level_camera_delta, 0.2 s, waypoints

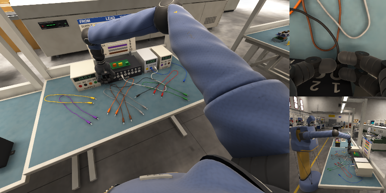R -302 595 694, -2 100 6, -90 1 -43, 2, tips 0 -14 159, 15 9 160, -15 13 161. Base. Head -15 48. Camera 644, 0 75 67, 100 0 0

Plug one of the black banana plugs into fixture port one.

R501499500500500500514t500491500i500512500m500509499 B500500500
